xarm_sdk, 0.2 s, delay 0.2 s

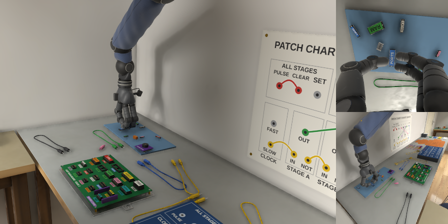R 912 -204 24, 0 0 -100, -71 -71 0, 14, tips 0 -19 158, 15 18 160, -15 17 160. Camera -346 -635 507, 94 18 -30, 20 -98 4
arm.set_servo_cartesian([912.2, -203.8, 23.8, 179.9, 0.2, -44.9])
arm.set_gripper_position(80)
arm.move_thumb(0.0, -19.2, 158.4)
arm.move_index(15.2, 17.9, 160.3)
arm.move_middle(-15.2, 17.5, 160.1)

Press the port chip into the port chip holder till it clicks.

arm.set_servo_cartesian([910.7, -202.9, 22.8, 180.1, -0.1, -44.9])
arm.set_gripper_position(83)
arm.move_thumb(0.0, -19.7, 159.0)
arm.move_index(15.2, 17.7, 160.5)
arm.move_middle(-15.2, 16.9, 159.8)
